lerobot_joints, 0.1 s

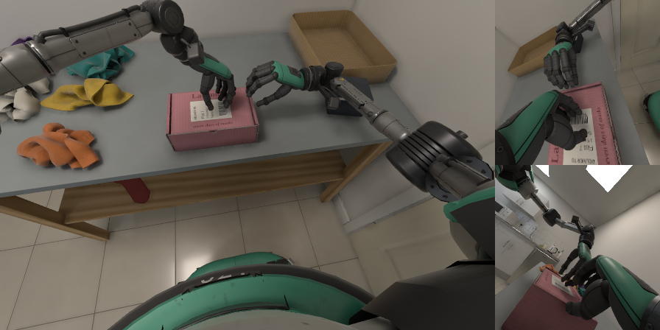R joints 52 33 -42 51 -36 82 80, 554 -134 895, 3 82 -58, 2 58 82, 37, tips 13 14 125, 21 66 125, 4 66 126, -13 66 122, -27 69 110. L joints 89 19 -89 70 98 -62 -20, 545 -28 892, -16 13 -98, -33 93 17, 31, tips 15 -28 124, 22 -70 126, 4 -77 128, -12 -69 122, -27 -69 109. Torso joints 247. Base. Camera 123 -15 1282, 49 -12 -86, -20 -98 2
{"right_j1.pos": 51.6, "right_j2.pos": 33.0, "right_j3.pos": -42.5, "right_j4.pos": 51.1, "right_j5.pos": -36.3, "right_j6.pos": 82.5, "right_j7.pos": 79.8, "right_grip.pos": 39, "right_thumb_x.pos": 13.0, "right_thumb_y.pos": 13.7, "right_thumb_z.pos": 125.0, "right_index_x.pos": 20.7, "right_index_y.pos": 65.8, "right_index_z.pos": 125.3, "right_middle_x.pos": 4.3, "right_middle_y.pos": 66.1, "right_middle_z.pos": 125.5, "right_ring_x.pos": -12.6, "right_ring_y.pos": 65.8, "right_ring_z.pos": 121.9, "right_little_x.pos": -27.2, "right_little_y.pos": 68.6, "right_little_z.pos": 109.6, "left_j1.pos": 88.9, "left_j2.pos": 18.7, "left_j3.pos": -88.7, "left_j4.pos": 70.3, "left_j5.pos": 97.7, "left_j6.pos": -62.5, "left_j7.pos": -20.2, "left_grip.pos": 32, "left_thumb_x.pos": 15.1, "left_thumb_y.pos": -27.6, "left_thumb_z.pos": 124.5, "left_index_x.pos": 21.6, "left_index_y.pos": -70.4, "left_index_z.pos": 125.9, "left_middle_x.pos": 3.9, "left_middle_y.pos": -77.0, "left_middle_z.pos": 128.3, "left_ring_x.pos": -12.5, "left_ring_y.pos": -69.1, "left_ring_z.pos": 122.3, "left_little_x.pos": -27.4, "left_little_y.pos": -69.1, "left_little_z.pos": 109.1, "t1.pos": 246.9, "forward.pos": 0.0, "left.pos": 0.0, "turn_left.pos": 0.0}

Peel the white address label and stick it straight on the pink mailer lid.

{"right_j1.pos": 48.4, "right_j2.pos": 40.4, "right_j3.pos": -40.2, "right_j4.pos": 62.7, "right_j5.pos": -33.9, "right_j6.pos": 80.2, "right_j7.pos": 84.4, "right_grip.pos": 75, "right_thumb_x.pos": 13.9, "right_thumb_y.pos": -4.3, "right_thumb_z.pos": 123.0, "right_index_x.pos": 20.7, "right_index_y.pos": 83.8, "right_index_z.pos": 125.3, "right_middle_x.pos": 4.3, "right_middle_y.pos": 82.1, "right_middle_z.pos": 125.5, "right_ring_x.pos": -12.6, "right_ring_y.pos": 82.8, "right_ring_z.pos": 121.9, "right_little_x.pos": -27.1, "right_little_y.pos": 86.6, "right_little_z.pos": 109.6, "left_j1.pos": 91.6, "left_j2.pos": 26.5, "left_j3.pos": -87.4, "left_j4.pos": 77.5, "left_j5.pos": 100.0, "left_j6.pos": -65.7, "left_j7.pos": -20.2, "left_grip.pos": 62, "left_thumb_x.pos": 15.1, "left_thumb_y.pos": -9.6, "left_thumb_z.pos": 124.4, "left_index_x.pos": 20.6, "left_index_y.pos": -84.4, "left_index_z.pos": 124.9, "left_middle_x.pos": 3.9, "left_middle_y.pos": -90.0, "left_middle_z.pos": 125.3, "left_ring_x.pos": -12.5, "left_ring_y.pos": -84.1, "left_ring_z.pos": 121.3, "left_little_x.pos": -27.4, "left_little_y.pos": -83.1, "left_little_z.pos": 109.1, "t1.pos": 248.2, "forward.pos": 0.2, "left.pos": -0.1, "turn_left.pos": 0.0}
